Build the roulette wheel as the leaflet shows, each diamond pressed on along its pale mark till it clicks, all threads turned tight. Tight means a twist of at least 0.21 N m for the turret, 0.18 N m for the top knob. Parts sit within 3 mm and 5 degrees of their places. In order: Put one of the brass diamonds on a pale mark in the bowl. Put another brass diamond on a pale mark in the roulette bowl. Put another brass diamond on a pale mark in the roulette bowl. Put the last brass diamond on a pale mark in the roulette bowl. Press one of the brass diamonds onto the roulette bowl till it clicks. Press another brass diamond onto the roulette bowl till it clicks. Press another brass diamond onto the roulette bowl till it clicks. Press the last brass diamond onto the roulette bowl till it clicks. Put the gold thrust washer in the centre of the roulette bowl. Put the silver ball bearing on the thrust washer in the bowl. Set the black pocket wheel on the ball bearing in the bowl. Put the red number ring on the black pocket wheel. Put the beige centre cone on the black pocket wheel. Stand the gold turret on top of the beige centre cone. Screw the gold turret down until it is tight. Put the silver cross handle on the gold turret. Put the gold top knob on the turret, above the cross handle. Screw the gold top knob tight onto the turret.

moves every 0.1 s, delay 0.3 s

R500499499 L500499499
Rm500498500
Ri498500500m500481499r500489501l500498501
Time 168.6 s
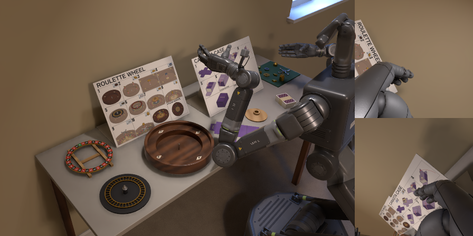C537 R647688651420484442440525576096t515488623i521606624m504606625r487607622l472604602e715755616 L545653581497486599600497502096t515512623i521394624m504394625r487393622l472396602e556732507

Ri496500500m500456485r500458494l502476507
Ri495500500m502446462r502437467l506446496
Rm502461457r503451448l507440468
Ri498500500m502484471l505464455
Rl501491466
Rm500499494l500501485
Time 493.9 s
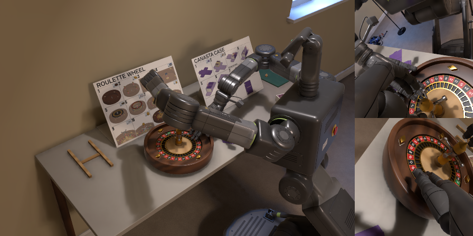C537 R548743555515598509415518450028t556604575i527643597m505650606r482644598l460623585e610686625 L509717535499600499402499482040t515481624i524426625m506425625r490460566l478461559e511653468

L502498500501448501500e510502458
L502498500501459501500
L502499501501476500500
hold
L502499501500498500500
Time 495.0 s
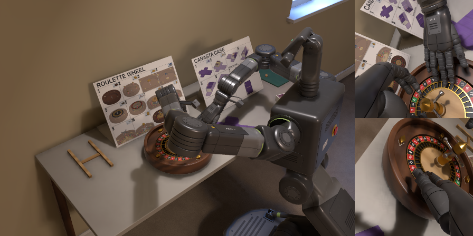C537 R548743555515598509415518450028t556604575i527643597m505650606r482644598l460623585e610685625 L509717535500600500472500404040t515481624i524426625m506425625r490460566l478461559e515653439

L501514500t500501500i500499500l500500501
L501513500r500500501
L502511500
L502507500e498506499
hold
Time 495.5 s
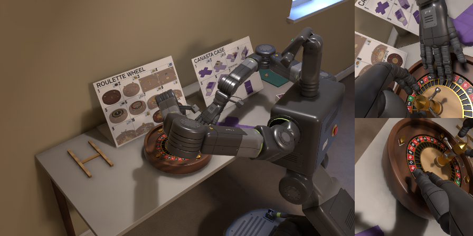C537 R548743555515598509415518450028t556604575i527643597m505650606r482644598l460623585e610685625 L509723535500600500472500404036t515478624i524428625m506427625r491460566l479461559e514655439

hold
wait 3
L501498501
hold
hold
hold
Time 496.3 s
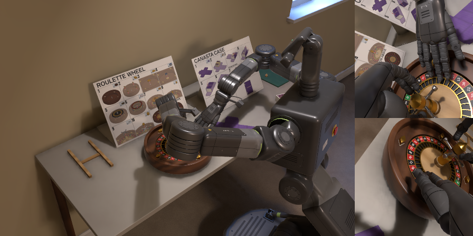C537 R548743555515598509415518450028t556604575i527643597m505650606r482644598l460623585e610685625 L509725535500600500472500404037t515479624i524427625m506427625r490460566l478461560e514657439

R502504501
R502508501
R502510501
R501507500m500503496
R501505500m500503496
R501502500500500500500
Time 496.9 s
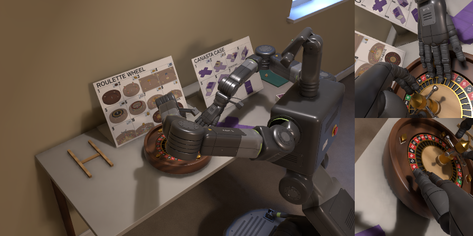C537 R548745555515598509415518450028t556604575i527643597m505651605r482644598l460623585e610686625 L509725535500600500472500404037t515479624i524427625m506427625r490460566l478461560e514657440

Rm500502496
Rm500502496 L501499501
R502499500500500500500m500502495
hold
Rm500500498
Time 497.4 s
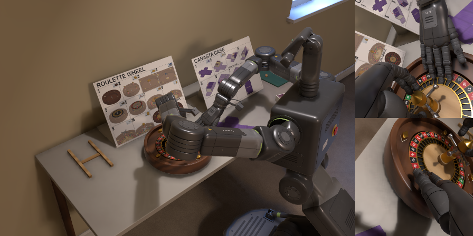C537 R548747555515599509415517450029t556604575i527643597m505652604r482644598l460623585e610688625 L509725535500600500472500404037t515479624i524427625m506427625r490460566l478461560e513657440

Ri500500499
Rm500500502 Lt500496500i500504500m500505500
hold
Ri500500501m500501500 Lt500496500i500504500m500505500
Rm500499501 L502499500500501500500t500497500i500504500m500505500
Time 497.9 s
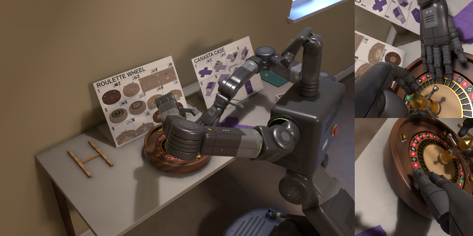C537 R548747555514599509415517450030t556604575i527644596m505654600r482645597l460623585e611688625 L509725535500600500472500404037t515479624i524427625m506427625r490460566l478461560e513657440

Rm499500500r500499501 Lt500497500i500504500m500505500
L501499500500502500500t500497500i500504500m500505500
Ri500500499m500499501 L501498500500506500500t500497500i500505500m500505500
Ri500499501m500499500r500499502 L501498500500512500500t499496500i500505500m501500500
Ri500499500 L501499500500524500500t499500500i500501500m500501500
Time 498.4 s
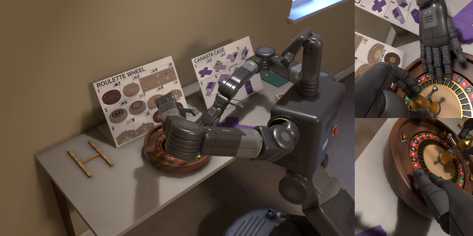C537 R548747555514599509415517450030t556604575i527644597m504654601r482645597l460623585e611688625 L509725535500600500471500404023t515473624i524434625m506435625r490460566l478461560e513657440

R501500501m500499501r500499501 L501499500500541501500t500496499i499501499m500503499r500500499l501500499
Rr500500501 L501499500500555500500t500492498i499503499m499506498r500500497l501500497
Ri500501500m500500501 L501499500500562500500t501491498i499505499m500505498
L501499500500562500500t500491498i499507498m500506498r500500497l501500497
Rr500501499 L502499500500562500500r500500497e496503558
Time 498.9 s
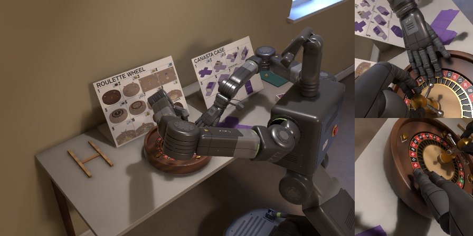C537 R548747555514599509415517450029t556604575i527643597m504653601r482645598l460623585e611688625 L509725535499600500435499424020t515472624i524436625m506437626r490460566l479461559e511661444

Ri500499500 L502499500499561500500r500500497l500500498
Ri500501499m500499500r499500500 L502499499499562500500r500500497l500500498
Rm499500500r500500499 L501499499500562500500t500490498r500500497l500500498
Ri500499501m500499501r500499500 L501499499500561500500t500489497l500499498e509490539
Ri500499500r500500499 L501499500500561500500r500499498l500499498e514476535
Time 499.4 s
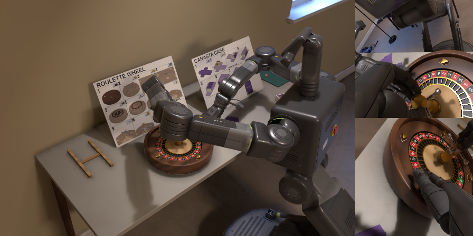C537 R548747555514599509415517449030t556604575i527644597m505654601r482646596l460623585e611688625 L509725536500600500401500517018t516471624i523437625m506438625r490460561l479461555e507665469

Ri500500499r500498502 L501498500499562501500l500499498e515472528
Ri500499501m499498502r500499502 L501498500500562501500e515471519
L501499499499561500500r499499499l500499499
Ri500499501 L500498499500561500500e507481499
L500499499500561500500
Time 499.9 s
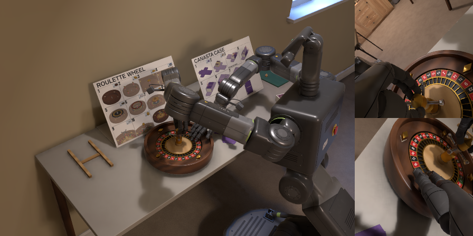C537 R548747555514599509415517449030t556604575i527644595m505654601r482645596l460623585e611688625 L509726536500600500464500593018t515471624i523437625m506438625r490459558l478459552e512659487

Rm500498502 L500499499500562500500r500499499
Ri500499501 L501499499499562500500e499488476
Ri500500501m500498503 L501499500500561500500
Rm500497503 L501499500500561500500
Rm500498503r500500499 L500499500500561500500
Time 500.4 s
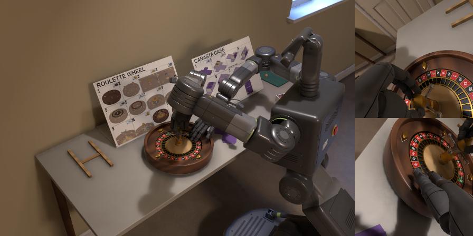C537 R548747555514599509415517449030t556604575i527643596m504654601r482645597l460623585e611688625 L509726535500600500561500579018t515471624i523437625m506438625r490458556l478458551e514650485

L500499499500561500500
Rr500499500 L500499499500561500500
Rm499499502r500500501 L501499500500561500500
Rm499499501 L501499500500559500500
L501499500501554500500e506517452
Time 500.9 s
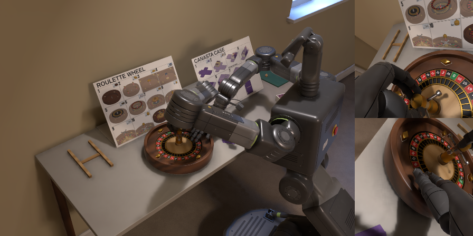C537 R548747555514599509415517449030t556604575i527644597m505653602r482645597l460623585e611688625 L509726535501600500599499489018t515471624i523437625m506439625r490458556l478458551e512649465

Rm500498502 L500499499501549500500
Rm500499500 L500499500501544500500e504518472
Rr500500499e498497499 L499499500500538500500
Rm499500499 L499498501501525500500e499515492
Rm499500499
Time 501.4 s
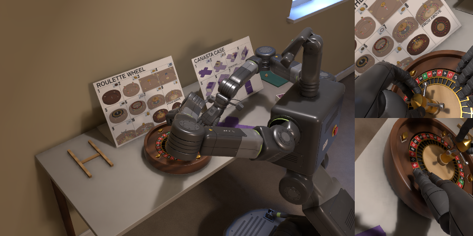C537 R548747555514599509415516449029t556604575i527643597m504652604r482645598l460623585e611688625 L510726535500600500552500414018t516471624i523437625m506439625r490458556l478458551e514657440

Rm499500498
Rm500501498
Rm500501497r500500501
Rm500501497 Lt500494499i500503499m500503499
Rm500502496 L501499500499499500500t500499500i500501500m500501500
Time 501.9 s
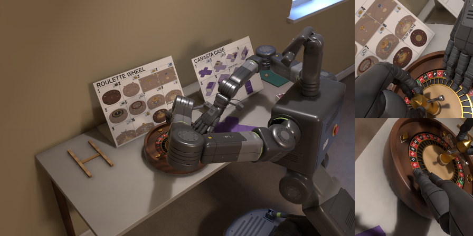C537 R548747555514599509415516449029t556604575i527643597m504652604r482645597l460623585e611687625 L509726536499600501525501403018t516471624i523436625m506438626r490458556l478458551e514662435

Rm500502495 L501499499499497500500t500501500i500499500m500499500
Rm500503494 L502499500500494500500t500501500i500498500m500498500
Rm500504492r500499501 L502499500500486500500t500502500i500498500m500498500
Rm500503495 L502499500500472500500t500502500i500497500m500497500e496505508
Rm500501499r500499501 L501499500500461500500t500506500i500494500m500491500r500501502l500501502
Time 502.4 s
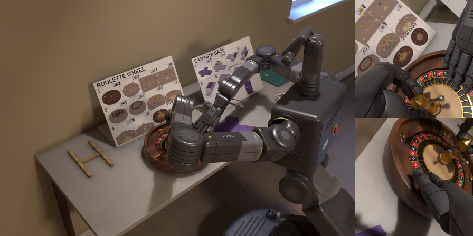C537 R548747555514599509415517450030t556604575i527644597m504654601r482645597l460623585e611687625 L509726535500600500528500404021t516472624i524435625m506437626r490458556l478458551e514662435

Ri500499500m500501500r500499500 L501500500500452500500m500493499r500502506l500501503
Rm500500501 L501497501500447500500l501503504
Ri500500499 L502498501500443500500t499501500l501501505
Ri501500500r500499501 L502498501500442501500r500500502
Rm500500501r500501500 L501499501499441501500r500500502l500500503
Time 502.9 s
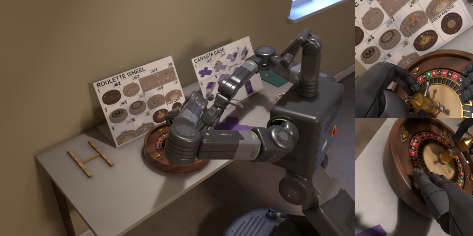C537 R548747555514599509415517450030t556604575i527643597m504654599r482645597l460623585e611688625 L509726535500600500575500434034t516478624i524429625m506429625r490460560l478460554e512662441

Ri500500501r500500501 L501499500499441500500r500500502e501492559
Ri500499501m500501499r500499501 L502500500499442500500r500500502l500500502e506489555
Ri500500501m500499501r500499501 L502499500500442500500r500500502e512482550
Rr500499501 L502499500499442500500e516479546
Rm500499502 L501498500500441500500
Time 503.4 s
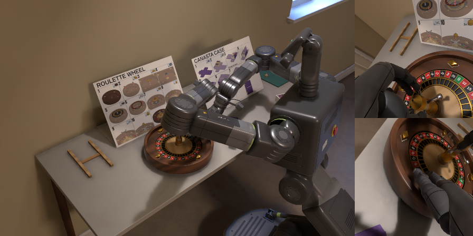C537 R548747556514599509415517450030t556604575i527644596m504655600r482646597l460623585e611688625 L509725536500600500597500524035t515479624i524428625m506428625r490460564l478461559e509657467

Ri499498502 L500499500500442500500e506503528
Ri499497503m500499501r500498502 L500500499500442500500
Ri499498502 L500499499500443500500
Ri500501499r500500501 L501499499500442500500
Ri500501498 L501499499500443500500e495511498
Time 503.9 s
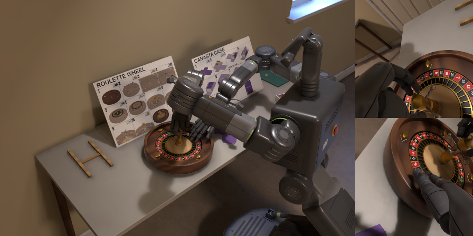C537 R548747556514599509415517450030t556604575i527643598m504654601r482645597l460623585e611687625 L509726536500600500535500594035t515479624i524428625m506428625r490460566l478461560e514652486

Ri500501498 L501499499500442500500
Rr500499500 L501499499500442500500
Rm500499501r501496503 L501500499500443500500
Ri500500501r501496504 L500499499500443500500
Ri500500501r500502497 L501499499500443501500
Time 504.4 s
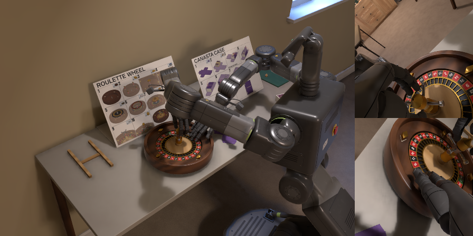C537 R548747556514599509415517450030t556604575i526643596m504654601r482645598l460623585e611687625 L509725536500600500442500582035t515479624i524428625m506428625r490460566l478461560e512657488

Rr499504494 L501499499501442501500
Rm500501500r499504493 L501499499501442500500
Rr499503494 L501498499501442500500
Ri500500499r500502495 L501498499500442500500
Ri500501499m501500500r500500498 L502498499500442501500e507499447
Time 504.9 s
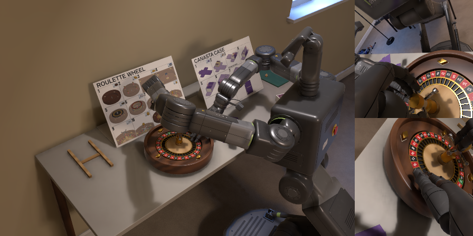C537 R548747555514599509415517450030t556604575i526644597m504653602r483643601l460623585e611687625 L509726536499600500400499499035t515479624i524428625m506428625r490460566l478461560e509659472

Ri501500500r500500501 L502499500500443501500e508504450
Ri500499501r500501501 L502499500501450500500e508507458
Ri500499500m500499500r500500501 L501497501502459500500
Ri500499500r500499502 L502499501501474500500
R501499500m500500499 L502498501500488500500
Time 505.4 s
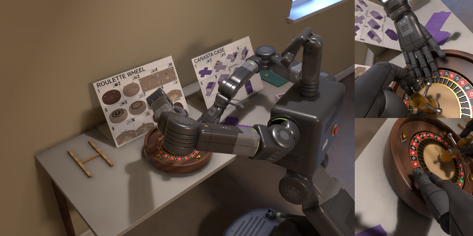C537 R548747555514599509415517450030t556604575i527644596m505655601r482645596l460623585e611687625 L509726535500600499444499417035t515479624i524428625m506428625r490460566l478461560e511659447

Rm500499501
hold
hold
Rm500499502
Lt500498500i500502500m500501500
Rr500499501 Lt500495500i500505500m500504500
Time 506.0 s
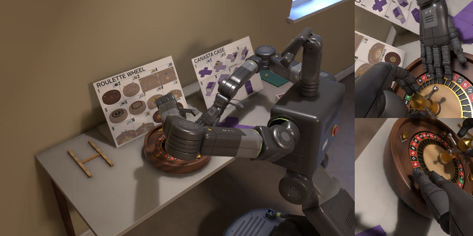C537 R548747555514599509415517450030t556604575i527643596m504654601r482645597l460623585e611687625 L509726535500600500472500404035t515479624i524428625m506428625r490460566l478461560e513657440

Lt500495500i500505500m500504500
Rm500499501 Lt500495500i500505500m500504500
Lt500495500i500505500m500504500
L502499501500502500500t500496500i500505500m500504500
L502499501500503500500t500501500i500501500m500504500
L501499500500508500500m500505500
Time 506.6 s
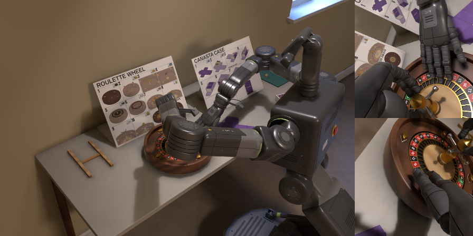C537 R548747555514599509415517450029t556604575i527643597m504654602r482645597l460623585e611687625 L509726535500600500471500404025t515473624i524434625m506432625r490460566l478461560e513657440

L501499500500514501500t500495499i500503499m500500499
L501499500500529501500t501489498i499506499m500501499r500500498l501500498
L501499500500546500500t500490498i499505499r500500497
L501499500500558499500i499506499m500503499r500500497l501500497
L502499501500562500500t500491498i499507498m500504499r500500497
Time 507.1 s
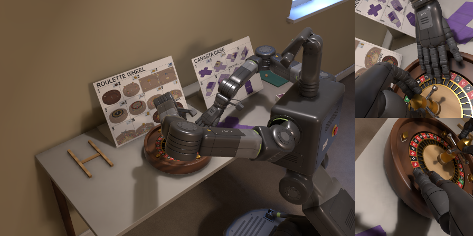C537 R548747555514599509415517450029t556604575i527643597m505654602r482645597l460623585e611687625 L509726535500600500462500408021t515473625i524436626m506437625r490460566l478461560e512659441

L502499501500561500500t500490497r500500497l501500498
Rm499498501 L502499500500561500500t500489497i499508498r500500497l500500498
L502499500499562500500i499507498r500500497l500500498
L501499500499562501500m500504498l500500498e505498551
Rm499500501 L501499500499562501500r500499498l500499498e509490546
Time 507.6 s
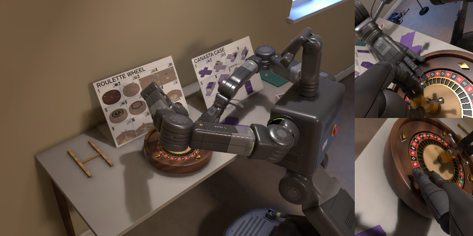C537 R548747555514599509415517449029t556604575i527643597m505654602r482645597l460623585e611687625 L509726536500600500404500472019t515470625i524437626m506436625r490460561l479461556e507666460

L501499499500562501500e512480540
Rm500499502 L501499499500561501500e514475533
L501498499500561501500r500499498l500499498e514473525
L500498499499562501500t500490497m500503499e513475515
L501499499499562501500t500489497r500499499
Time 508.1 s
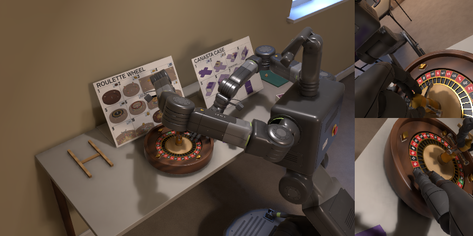C537 R548747555514599509415517449029t556604575i527643597m504653602r482645597l460623585e611687625 L509726536500600501426500568018t515470624i524437626m506437625r490460558l479460553e509663483

L501499499500562500500t500488497r499498499e505484496
L500498500500561500500
L500499499500561500500
L501499499500561500500
L501499499500562500500
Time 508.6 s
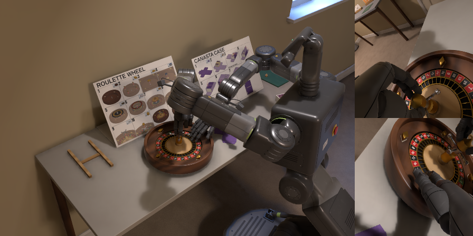C537 R548747555514599509415517449029t556604575i527643597m504653602r482645597l460623585e611687625 L510726536500600500520500598018t515470624i524437626m506437625r490458556l478459551e514653489

L501499500500561500500
L500498500500561500500
L500498500500561500500
Rm500498501 L500499499500561500500
Rr500501500 L501499499500561500500e502516437
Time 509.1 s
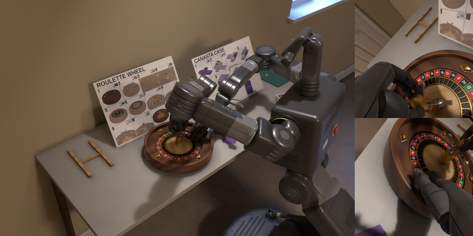C537 R548747555514599509415517449029t556604575i527643597m504653602r482645598l460623585e611687625 L509726536500600500594500534018t515470624i524437626m506437625r490457556l478459551e513649474

L501499499500557500500
Rm500497503 L501498500501552500500
Rm500498502r500501499 L500499500501547500500
Rm500498502r500500499 L500499500501543500500
Rr500500499 L500498500500535500500e503505488
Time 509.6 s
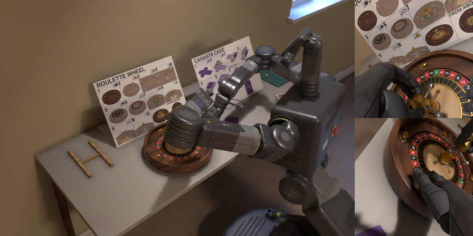C537 R548747555514599509415517450029t556604575i527643597m504653602r482646597l460623585e611687625 L510726535500600499578499438018t515470624i524437626m506437625r490457556l478459551e512655446

Rr500499501 L500498501500521500500
Rm499499502 Lt500492498i499506498m500502499
Lt500493498
Rm499498503
Rm499499502 Li499505498
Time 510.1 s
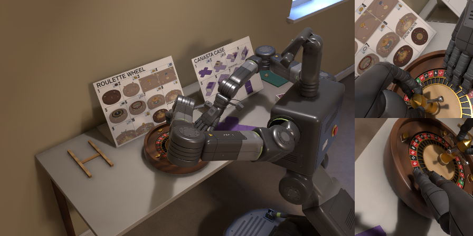C537 R548747555514599509415517449029t556604575i527643597m505652602r482646596l460623585e611687625 L509726535500600500526500403018t515470624i524437626m506437625r490457556l478459551e514660436

Rm499500501 Lt500497499i500502499m500501500
L501498500500499500500t500500501i500499500m500499500
Rm500500499 L501498500500496500500t500501500
L501499500500492500500t500501500i500498500m500498500
Rm500499501 L502500500500481500500t500502499i500498500m500497500e498502505
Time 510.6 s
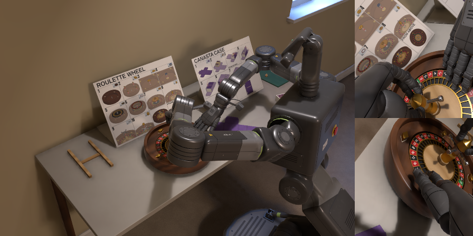C537 R548747555514599509415517449029t556604575i527643597m504653602r482645597l460623585e611687625 L509726536500600500525500403020t515471624i524436625m506436625r490457556l478459551e514660436

L502499500500469500500t500504500i500496500m500496500e493513507
Rm500501499 L502499500500458500500t500506500i499493500m500494500r500502504l500500503e489517516
Rm500501498 L501498500500450500500r500501504l500501503
L501500501500444500500i500497500r500502507l501502506
Rm501501498 L501498502500443501500
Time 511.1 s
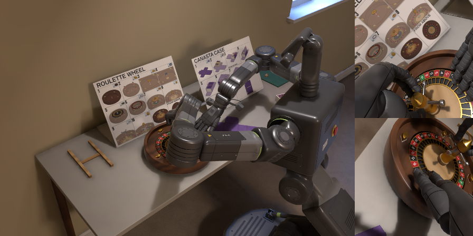C537 R548747555514599509415517450029t556604575i527643597m504652604r482645597l460623585e611687625 L509726535500600500553500415028t515475625i524432626m506432625r490457556l478459551e513661437

L501499501499442501500r500500503l500500503e496481561
Rm501501497 L501499500499442500500r500500502l500500502
Rm500501497 L501499500499441500500r500500502e504486558
Rm500501496 L502499499499441500500e509484554
Rm500502495 L502499499499442500500r500500501l501500501e515477550
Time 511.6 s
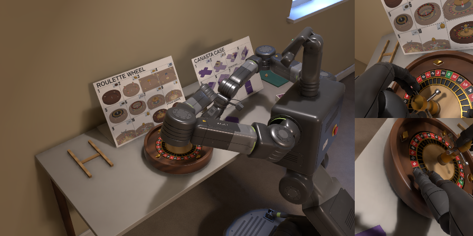C537 R548747555514599509415517450029t556604575i527643597m505653603r482645597l460623585e611687625 L509726536500600501600500491036t515478625i524428626m506428625r490459564l478460558e509660458

Rm500503493 L502498500499442500500r500500501e515481542
Rm500500499 L501498500500442500500
Ri500501500m500498503 L500499499500442500500e506503527
L500500499500443500500e506500520
Ri500500501m500497504 L500499499500443500500
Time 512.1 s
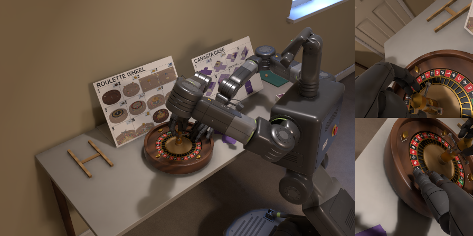C537 R548747555514599509415517450030t556604575i527643596m504655598r482646597l460623585e611687625 L510726536500600500563500578036t515479625i524428626m506428625r490460566l479461560e513651482

Ri500499501m500500501 L501498500500443500500
Rm500499502 L501500499500442500500e494513498
Rm500500501 L501499499500442500500
Rm500499502 L501499499500443500500
L501499499500442500500
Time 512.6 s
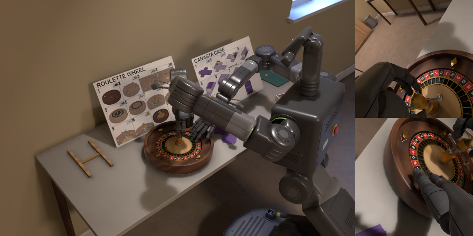C537 R548747555514599509415517450030t556604575i527644597m504653601r482645597l460623585e611687625 L509726536500600500472500596036t515479625i524428626m506428625r490460566l479461560e514653490

Rm500500501 L500499499500443500500
L501499499501442500500
Rm500501499 L501498499501442500500
L501499499500443500500e495506448
Rm500499500 L501499499500442500500
